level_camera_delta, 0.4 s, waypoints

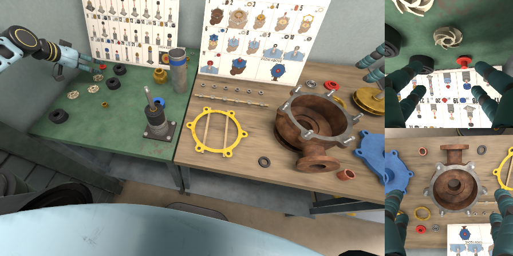R 365 169 211, 0 100 0, -98 0 21, 112, tips 19 -66 131, 19 66 131, -19 66 131, -19 -66 131. L -414 404 562, 31 74 60, -89 1 45, 64, tips 19 40 131, 19 -40 131, -19 -40 131, -19 40 131. Base. Camera 1289, 0 85 53, 100 0 0

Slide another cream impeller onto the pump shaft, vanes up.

R501500499500500500500i500500500 L500507499500500500501t500500500i500499500m500500500r500499500 B500500500
